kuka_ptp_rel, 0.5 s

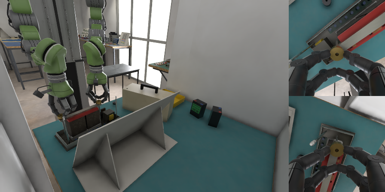R joints 2 -7 40 71 132 131 -71, 488 -215 140, -1 0 -100, -93 -36 1, 20, tips 19 -18 146, 18 18 146, -18 5 140, -18 -5 140. L joints -32 -5 63 35 143 113 -130, 468 -43 141, 0 0 -100, -57 -82 0, 20, tips 18 18 146, 18 -18 146, -18 -5 141, -18 5 140. Torso joints 835. Base. Camera 1060 -357 494, -59 67 -45, 72 69 7

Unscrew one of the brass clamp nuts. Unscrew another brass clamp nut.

R: PTP_REL {A1 1.60, A2 -4.02, A3 4.63, A4 -0.94, A5 0.66, A6 -0.82, A7 -47.07}
R: GRIP(4.9)
R: SET_thumb({thumb_x -0.7, thumb_y -1.0, thumb_z 2.7})
R: SET_index({index_x 0.0, index_y 2.4, index_z 4.6})
R: SET_middle({middle_x 0.0, middle_y 2.8, middle_z 5.1})
R: SET_ring({ring_x 0.0, ring_y -2.2, ring_z 5.2})
L: PTP_REL {A1 -1.68, A2 2.55, A3 -3.92, A4 2.46, A5 -1.13, A6 1.76, A7 46.92}
L: GRIP(4.9)
L: SET_thumb({thumb_x 0.7, thumb_y 4.3, thumb_z 4.4})
L: SET_index({index_x 0.0, index_y -4.7, index_z 7.6})
L: SET_middle({middle_x 0.0, middle_y -5.3, middle_z 8.1})
L: SET_ring({ring_x 0.0, ring_y 5.3, ring_z 8.1})
SET_torso({t1 -1.0})
